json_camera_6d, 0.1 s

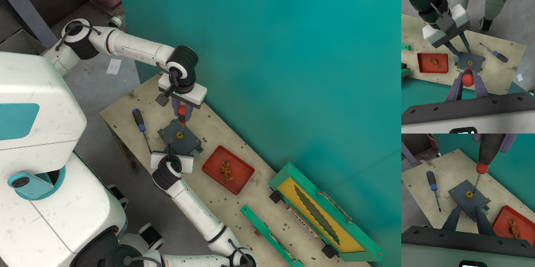R -83 56 1037, 3 -23 97, 99 12 -1, 42. L -57 -63 928, -5 42 91, -89 -43 15, 28. Base. Camera 1049, 4 -42 -91
{"right": {"position": [-0.083, 0.056, 1.037], "rotation": [0.112, -0.967, -0.229, 0.993, 0.116, -0.006], "gripper": 0.042}, "left": {"position": [-0.057, -0.063, 0.928], "rotation": [-0.453, 0.799, -0.394, -0.890, -0.432, 0.147], "gripper": 0.028}, "base": [0.000, 0.000, 0.000]}

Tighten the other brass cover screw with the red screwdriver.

{"right": {"position": [-0.083, 0.056, 1.037], "rotation": [0.113, -0.967, -0.230, 0.993, 0.117, -0.005], "gripper": 0.042}, "left": {"position": [-0.023, -0.053, 0.930], "rotation": [-0.342, 0.849, -0.403, -0.939, -0.328, 0.106], "gripper": 0.000}, "base": [0.000, 0.000, 0.000]}
